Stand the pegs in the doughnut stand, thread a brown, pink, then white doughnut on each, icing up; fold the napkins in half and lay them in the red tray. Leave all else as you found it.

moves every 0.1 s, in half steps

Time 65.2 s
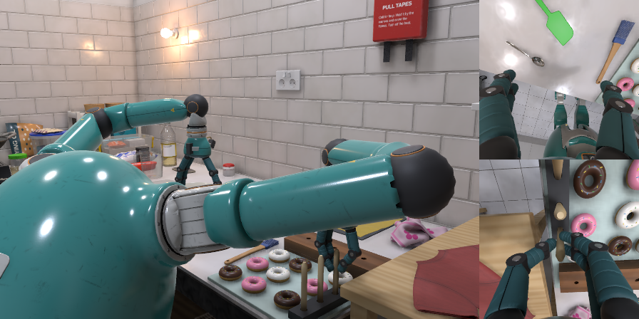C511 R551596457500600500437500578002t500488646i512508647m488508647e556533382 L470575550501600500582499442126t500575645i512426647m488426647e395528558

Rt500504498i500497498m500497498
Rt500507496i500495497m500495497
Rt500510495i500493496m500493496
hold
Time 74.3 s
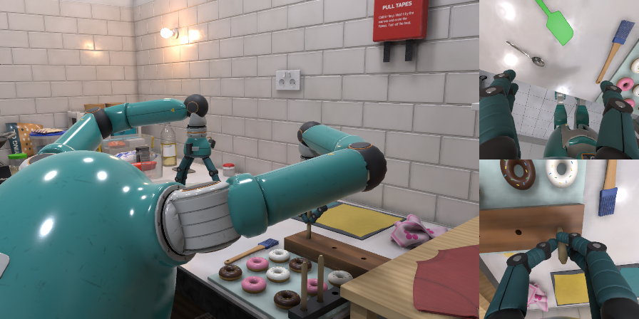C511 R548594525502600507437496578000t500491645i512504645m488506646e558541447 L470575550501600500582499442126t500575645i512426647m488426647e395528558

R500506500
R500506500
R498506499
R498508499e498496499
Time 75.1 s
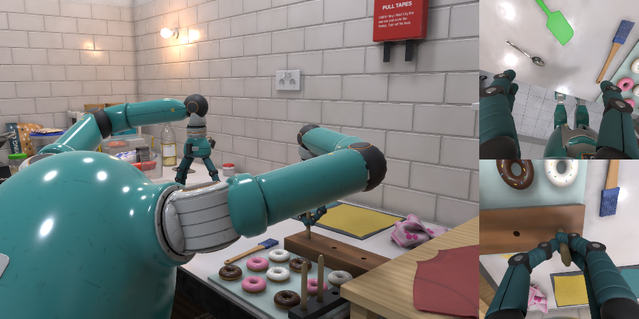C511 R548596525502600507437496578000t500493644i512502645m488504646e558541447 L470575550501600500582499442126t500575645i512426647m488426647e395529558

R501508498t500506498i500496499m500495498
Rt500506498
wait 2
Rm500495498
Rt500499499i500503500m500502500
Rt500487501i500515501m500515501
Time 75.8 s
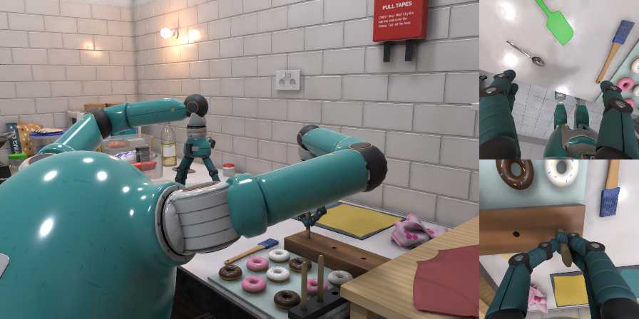C511 R548596525502600507437496578000t500493644i512502645m488503645e558541447 L470575550501600500582499442126t500575645i512426647m488426647e395528558

Rt500481502i500525502m500522502
Rt500480502i500524502m500521502
Ri500523502m500522502
Rt500494500i500511500m500511500
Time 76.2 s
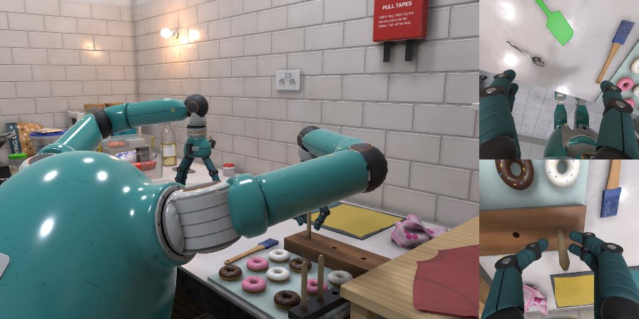C511 R548597525502600507437496578036t500473646i512526647m488525647e558542447 L470575550501600500582499442126t500575645i512426647m488426647e395529558

Ri500503500m500504500
Ri500498500m500499500
Rm500498500
hold
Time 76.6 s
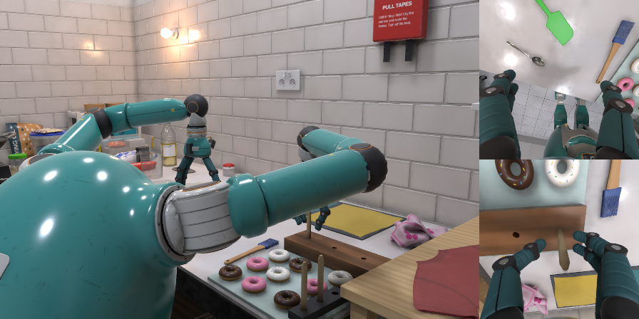C511 R548597525502600507437496578041t500471646i512529646m488529647e558542447 L470575550501600500582499442126t500575645i512426647m488426647e395528558

hold
hold
hold
hold
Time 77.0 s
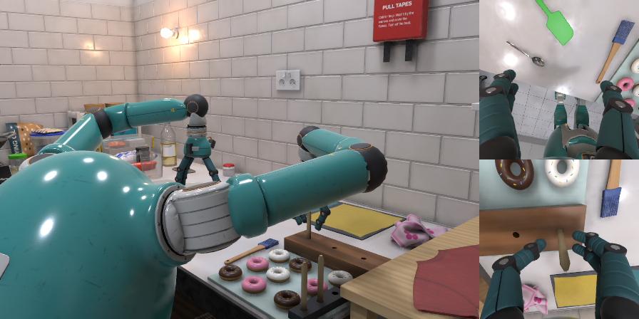C511 R548597525502600507437496578040t500471646i512528646m488528647e558541447 L470575550501600500582499442126t500575645i512426647m488426647e395528558

R500492500
R500482500
R500472500
R500468500
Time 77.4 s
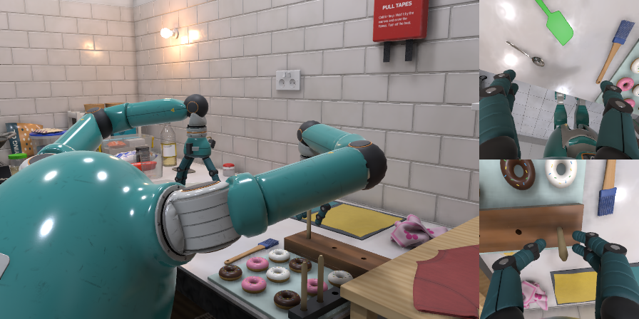C511 R548592525502600507437496578040t500471646i512528646m488528647e558540447 L470575550501600500582499442126t500575645i512426647m488426647e395528558

R500460500
R500454500
R500454500
R500462500
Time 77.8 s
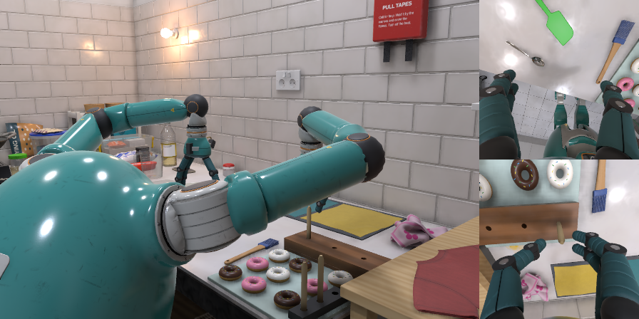C511 R548583525502600507437496578040t500471646i512528646m488528647e557537447 L470575550501600500582499442126t500575645i512426647m488426647e395528558

R500478500
hold
R500500500
hold
R500496500t500504500i500496500m500495500
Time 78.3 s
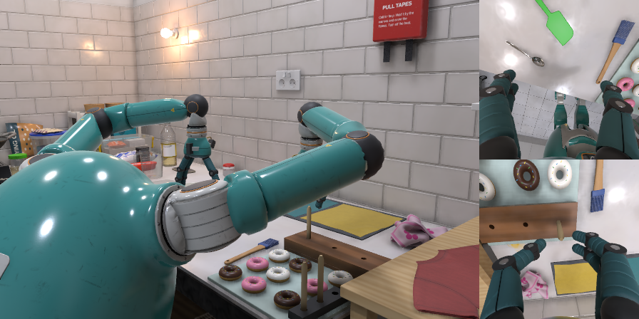C511 R548581525502600507437496578040t500471646i512528646m488528647e557536447 L470575550501600500582499442126t500575645i512426647m488426647e395528558

R499484497t500505500i500495500
R498472493t500501500i500499500m500499500
R498474476t500504499i500497499m500497499e504482480
R496486454498500499500t500501500i500498500m500498500e513488462
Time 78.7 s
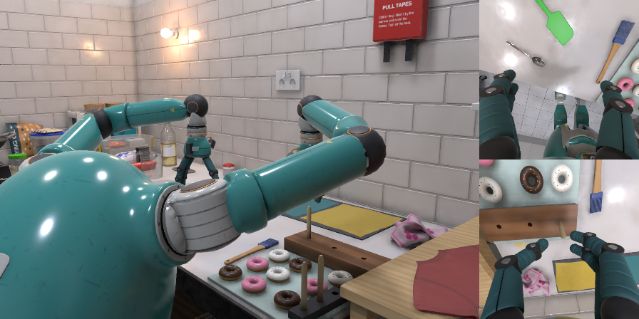C511 R548576521502600507437496578031t500475645i512524646m488524646e557533446 L470575550501600500582499442126t500575645i512426647m488426647e395528558

R495496435t500504499m500497499e519492445
R493500426497500501500t500507498i500496499m500495499
R494500418t500500501i500500501m500500501
R493500415497500501500t500498501m500501501
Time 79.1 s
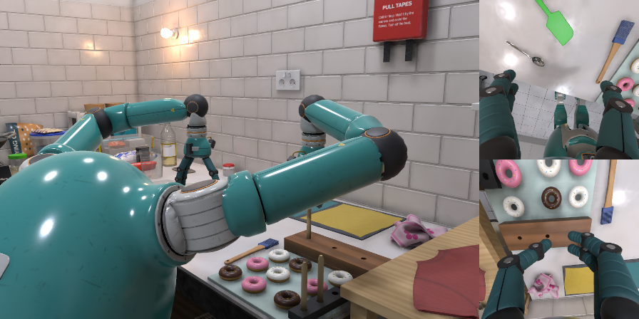C511 R547576505502600506437497578026t500479645i512522646m488522647e561532432 L470575550501600500582499442126t500575645i512426647m488426647e395529558

R491502413496500501500t500496501
R491500413495500503500
R491500413
R491500413497500501500i500500499
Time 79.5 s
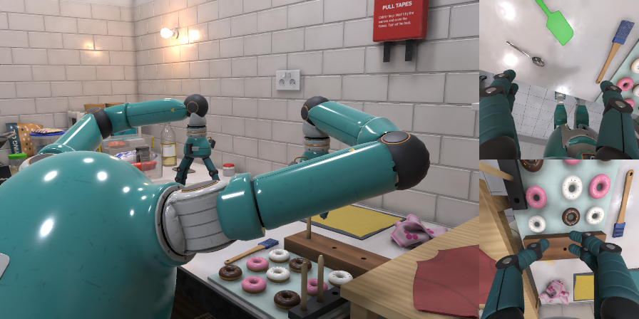C511 R545576486501600504437498578030t500476645i512523647m488522647e563532415 L470575550501600500582499442126t500575645i512426647m488426647e395529558

R491500415496500501500
R493500415
R493500413
R491502413497500503500
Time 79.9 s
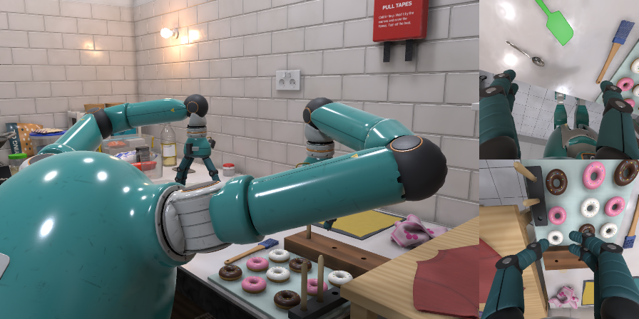C511 R543576467501600503437499578030t500476645i512523646m488522647e561531396 L470575550501600500582499442126t500575645i512426647m488426647e395529558

R491502415495500503500
R491504419
R493516432
R497532453497500501500
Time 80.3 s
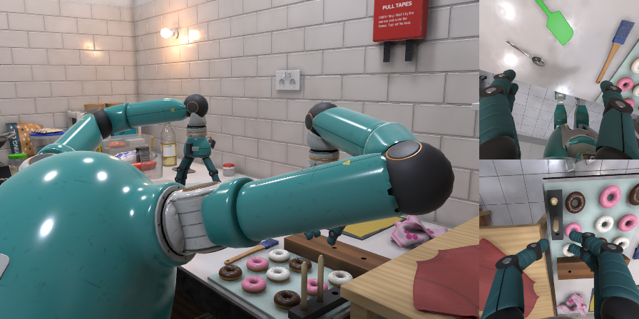C511 R541579451500600501437499578030t500476645i512523646m488522647e554530379 L470575550501600500582499442126t500575645i512426647m488426647e395529558

R498548476
R500556494
R500554500
R500548500
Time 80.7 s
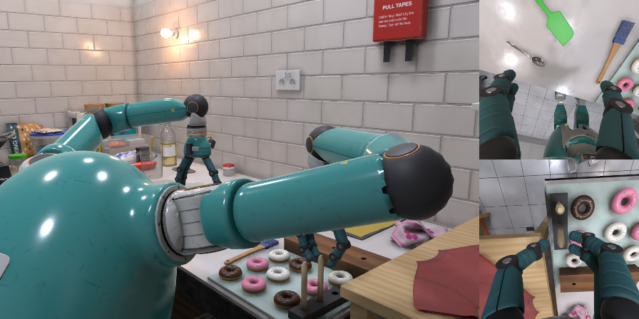C511 R541590449500600500437500578030t500476645i512523646m488522647e552531375 L470575550501600500582499442126t500575645i512426647m488426647e395529558

R500538500
R500530500
R500520500
R500512500
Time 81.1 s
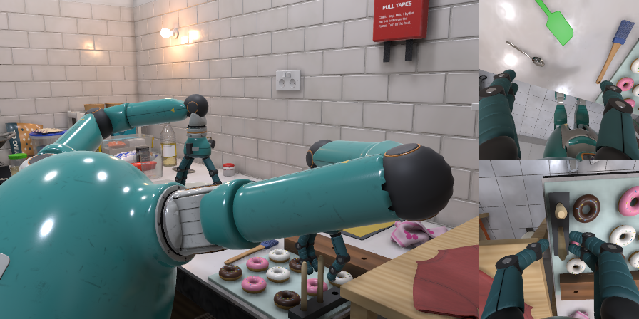C511 R541596449500600500437500578030t500476645i512523646m488522647e552531375 L470575550501600500582499442126t500575645i512426647m488426647e395529558

R499506502
hold
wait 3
Rt500505500i500496500m500494500
hold
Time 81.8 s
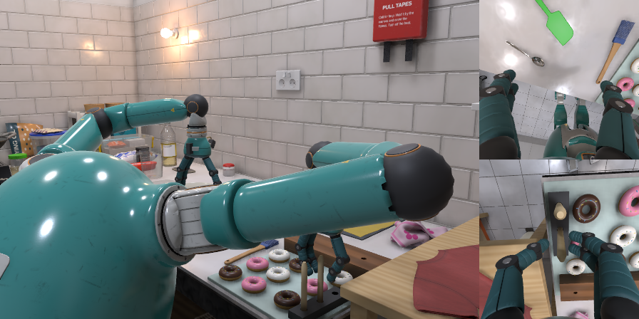C511 R541596449500600500437500578028t500477645i512522646m488522647e552531375 L470575550501600500582499442126t500575645i512426647m488426647e395529558

Rt500505500i500496500
Rt500505500i500496500m500494499
Rt500505500i500496500m500494499
Rt500505500i500496500m500495500
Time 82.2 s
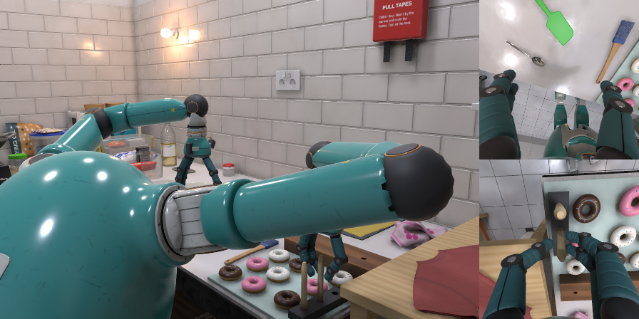C511 R541596449500600500437500578017t500483645i512518646m488515647e552531375 L470575550501600500582499442126t500575645i512426647m488426647e395529558

Rt500505500i500496500m500496500
Rt500505500i500496500m500496500
Rt500505500i500496500m500495500
Rt500505500i500496500m500495500
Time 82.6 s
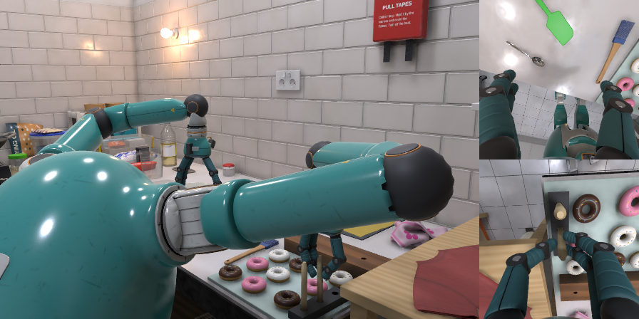C511 R541596449500600500437500578004t500489645i512513646m488509646e552531375 L470575550501600500582499442126t500575645i512426647m488426647e395529558

Rt500505500i500496500m500495500
Rt500502499i500499499m500499499
Rt500504497i500496498m500498498
Rt500508496i500493497m500496498
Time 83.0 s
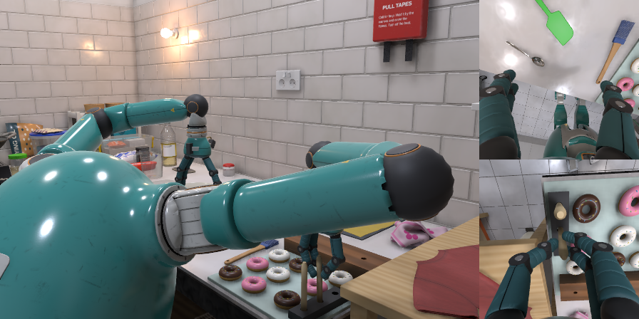C511 R541596449500600500437500578001t500491646i512512647m488506646e552531375 L470575550501600500582499442126t500575645i512426647m488426647e395529558

Rt500508496i500492497m500495498
Ri500492497
Rt500504498i500495498m500498499
hold
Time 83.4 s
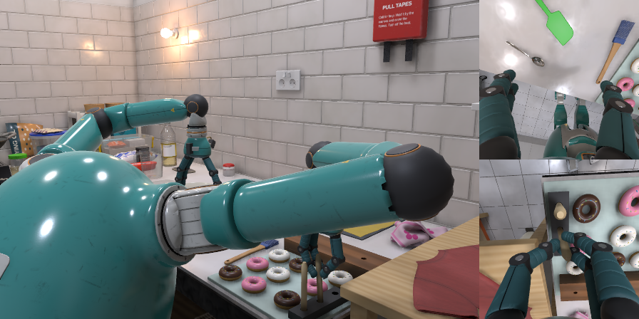C511 R541596449500600500437500578000t500494644i512511646m488504645e552531375 L470575550501600500582499442126t500575645i512426647m488426647e395529558

hold
hold
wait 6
R501496498
R501494498
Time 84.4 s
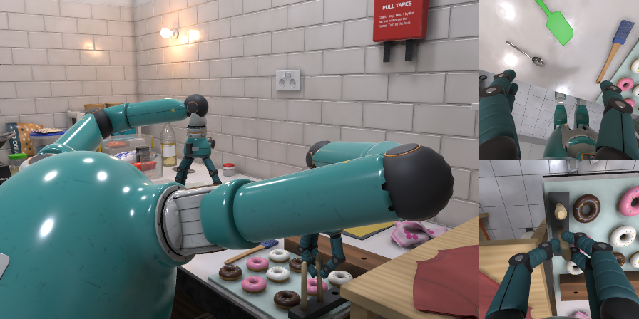C511 R541596449500600500437500578000t500494644i512511646m488504645e552531375 L470575550501600500582499442126t500575645i512426647m488426647e395529558

R500490500
R500488500
R500490500
R500492500
